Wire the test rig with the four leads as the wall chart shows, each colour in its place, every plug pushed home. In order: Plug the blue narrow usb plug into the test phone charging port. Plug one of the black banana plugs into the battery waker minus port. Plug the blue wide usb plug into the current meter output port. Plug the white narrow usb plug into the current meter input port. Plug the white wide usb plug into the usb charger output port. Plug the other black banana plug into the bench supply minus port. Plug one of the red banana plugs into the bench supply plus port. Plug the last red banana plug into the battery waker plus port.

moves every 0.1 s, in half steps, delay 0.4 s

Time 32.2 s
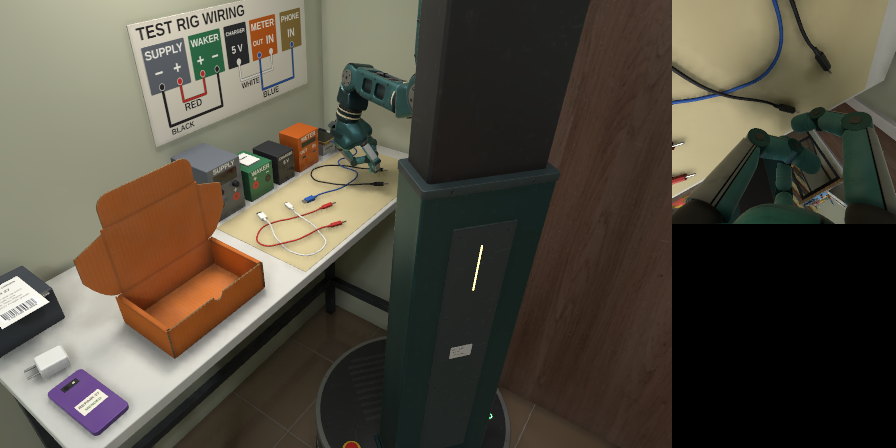C535 R522649526541591501591459502028t500530607i516509637m484509637e548578470

R500514500
R500506500
Rt500500501
hold
R500500500t500501502
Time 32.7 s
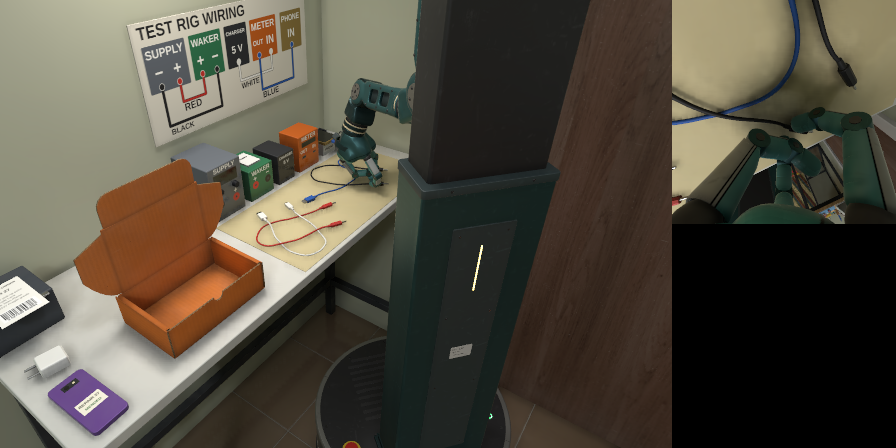C535 R523659527534594500594466502027t500529604i516509637m484509637e548578470

Rt500501502i493496502m507496502
Ri493496501m507496501
Rt500499498i489493491m511493491
Ri488493490m512493490
Ri489494490m511494490
Ri489494490m511494490
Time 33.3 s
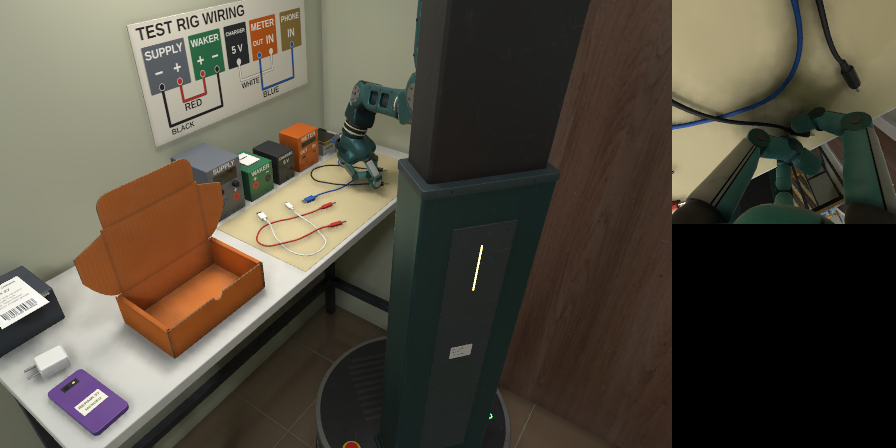C535 R523660527534594501594466502026t500529606i515509637m485509637e548578470

hold
hold
Rt500501501
Rt500501502
Rt500501502
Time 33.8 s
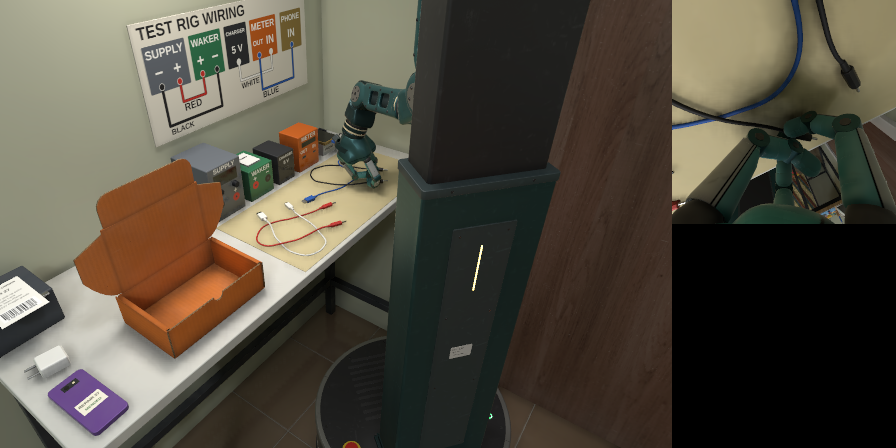C535 R523660527534594501594466502015t500529604i508505634m491505634e548578470

hold
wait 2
R500492500500500498500
R500482500501500496500
R496468499503494493500
R487458498507488495500
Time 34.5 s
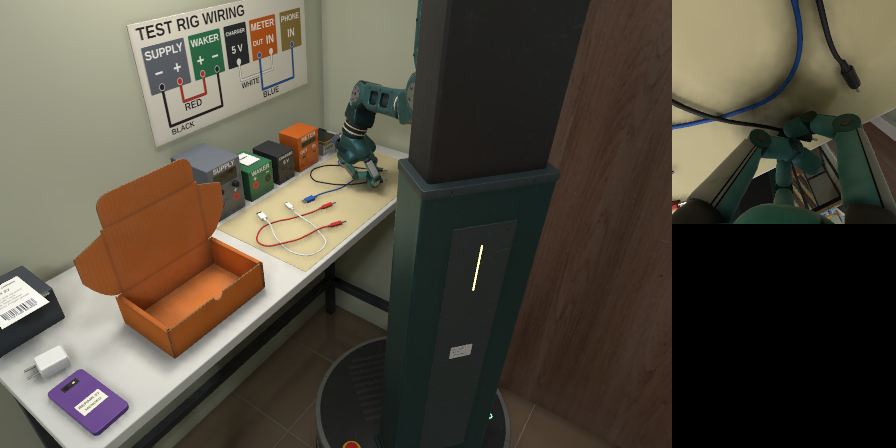C535 R523660527534594501594466502016t500530606i508505634m491505634e548578470

R474454501513472504500
R459458499519456515500
R451460499523444524500
R449462497522438531500
R450466493516434532500
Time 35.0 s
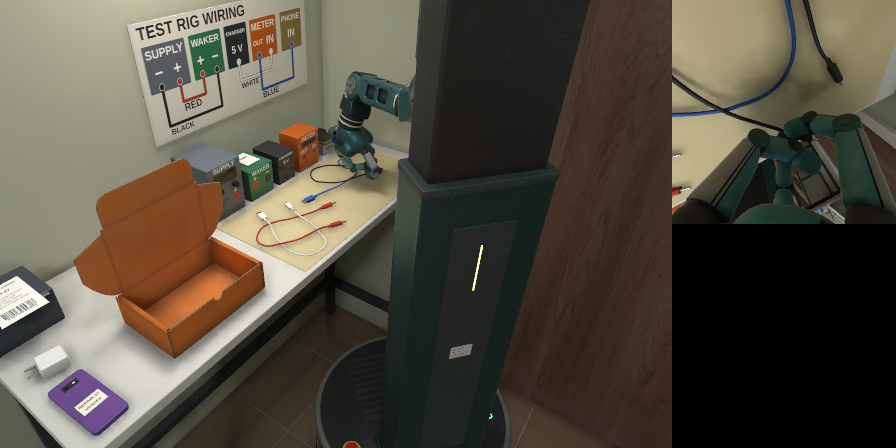C535 R521652527536593507593463507016t500530606i508505634m491505634e549578469

R453474486507432529500
R459484475500430522500
R465492466499428514500
R465498466505432507500
R462502470513438504500
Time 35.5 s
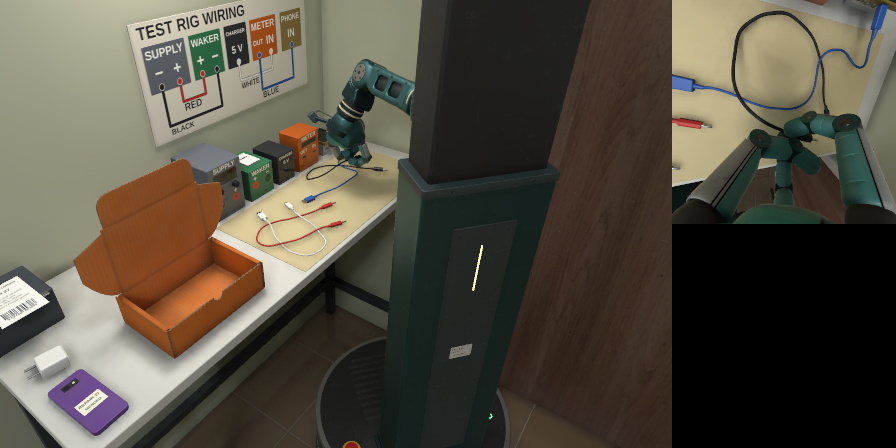C535 R507642526501594534584480551016t500530606i508505634m491505634e554577460

R459502477523442502500
R458502483529448501500
R457502487531452501500
R457504487530452499500
R457504487528450495500
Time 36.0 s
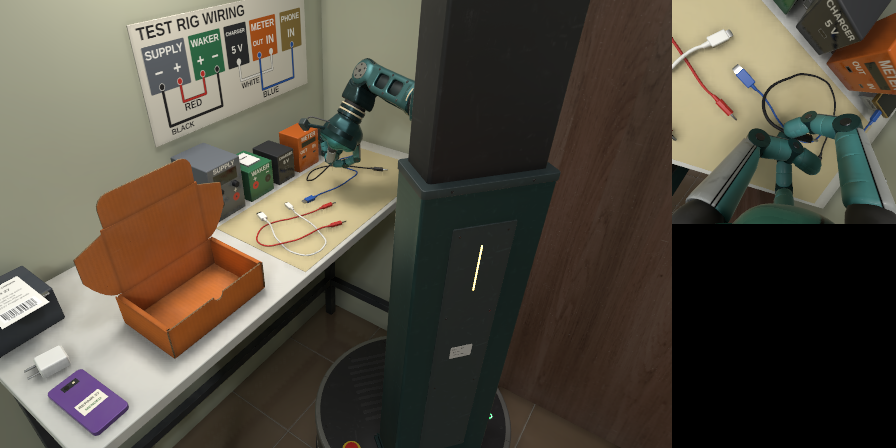C535 R496641518473591531541482589016t500530606i508505634m491505634e554577460

R457506487525448490500
R457508489517444481500
R457510489509440472500
R458512491508438464500
R460516491509440462500
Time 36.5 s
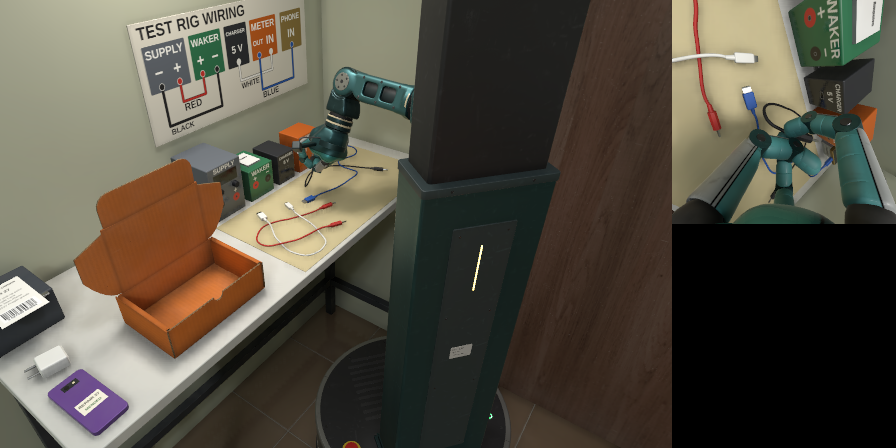C535 R484641514458582538497457590016t500530606i508505634m491505634e557577463

R462518494508450466500
R467522498503464469500
R474526503495478474500
R481528505490490479500
R489522506492498487500
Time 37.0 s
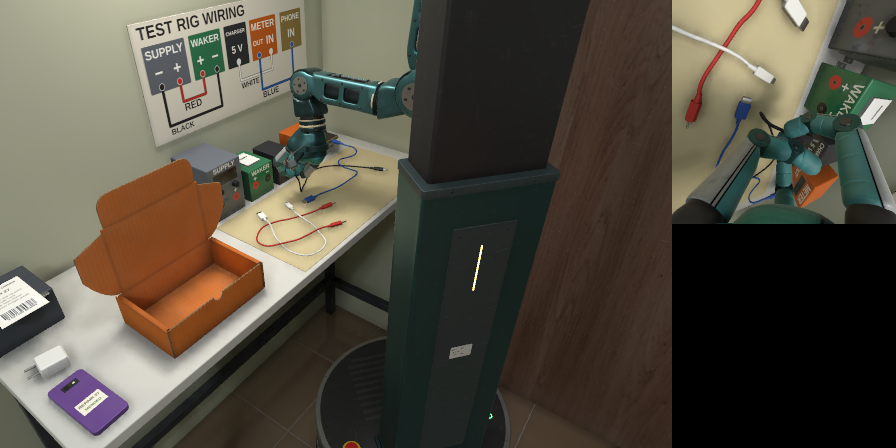C535 R474645511464590526440457568016t500530606i508505634m491505634e543578475

R493514505493502493500
R498508502495502497500
R498502502
hold
R500500500
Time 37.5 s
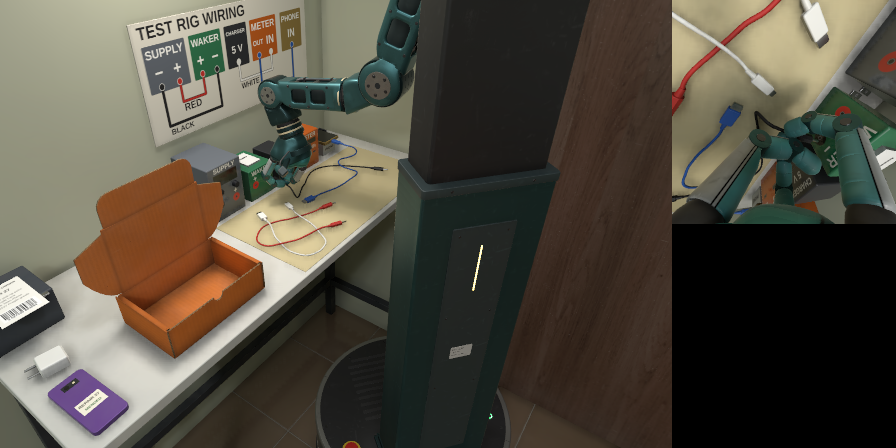C535 R469652511478596517425472560016t500530606i508505634m491505634e526575483

hold
hold
R496500503497498494500
R493500507494496491500
R491498508
R491500508
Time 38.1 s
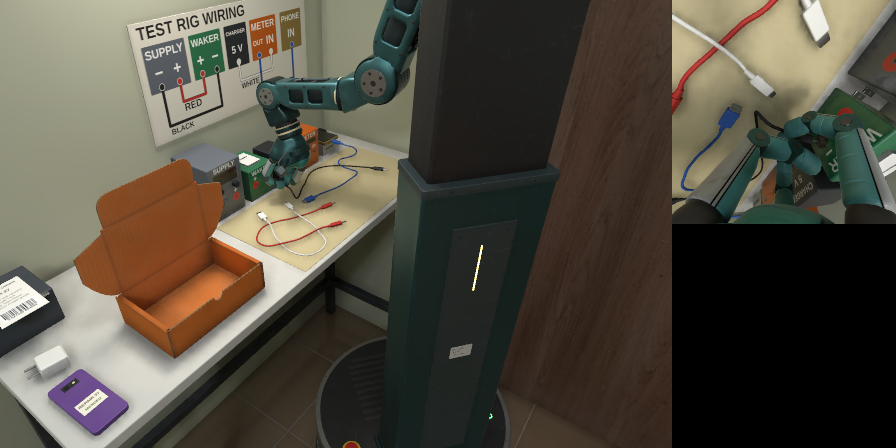C535 R468653512479596516425474560016t500530606i508505634m491505634e524574484

R486500511
R478498516
R473496519502500502500
R473496521
R475496519
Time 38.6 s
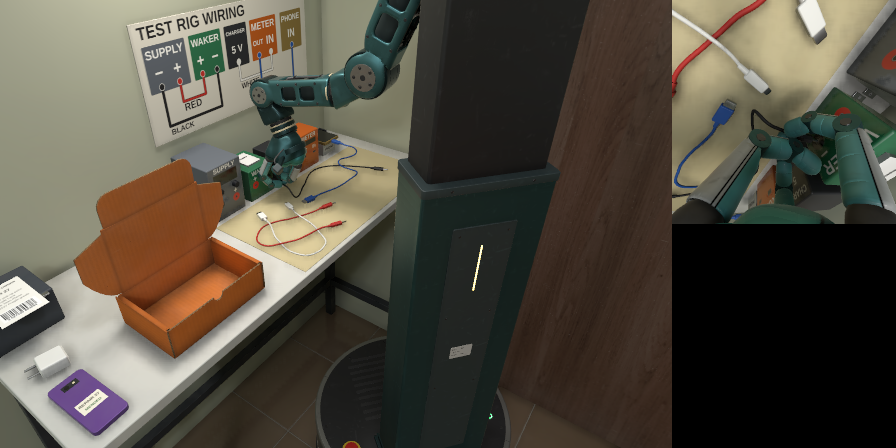C535 R467653513483598513423479560016t500530606i508505634m491505634e519573487

R480496514
R491498506
R498498500
R502500498t500499498
R506502497
